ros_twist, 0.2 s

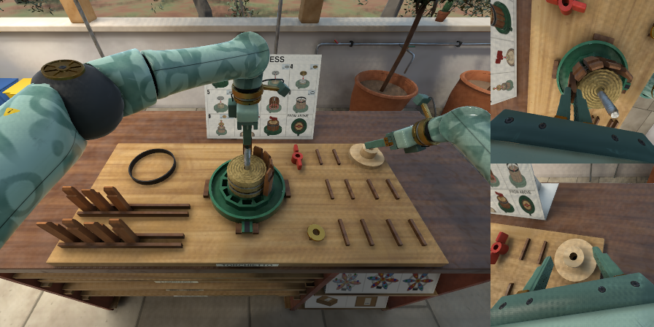R 624 -422 115, 60 25 -77, 38 -92 0, 75. L 566 -7 177, 0 0 -100, -100 0 0, 8. Base. Head 0 48. Camera 139 0 551, 67 0 -74, 0 -100 0

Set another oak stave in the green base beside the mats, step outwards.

right_twist: {linear: {x: 0.000, y: 0.000, z: 0.000}, angular: {x: 0.00, y: 0.00, z: 0.00}}
right_gripper: {position: 0.075}
left_twist: {linear: {x: 0.003, y: 0.002, z: -0.004}, angular: {x: 0.00, y: 0.00, z: 0.00}}
left_gripper: {position: 0.000}
cmd_vel: {linear: {x: 0.000, y: 0.000}, angular: {z: 0.00}}
head: {pan: 0.00, tilt: 0.00}
